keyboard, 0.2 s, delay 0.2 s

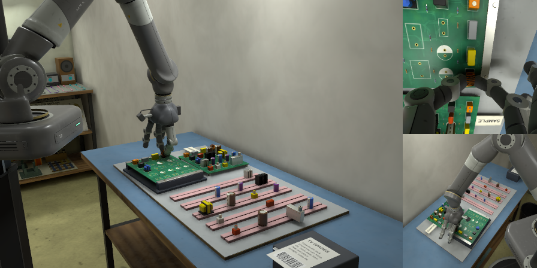R -144 430 1371, -4 100 7, -55 -8 83, 7, tips 0 -16 175, 30 95 176, 0 15 177, -30 103 174. Base. Camera 1301, -1 27 96, 100 3 0

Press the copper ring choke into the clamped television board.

> r1 x4 thumb 0 -18 8 middle 0 29 13 ring 0 -3 3
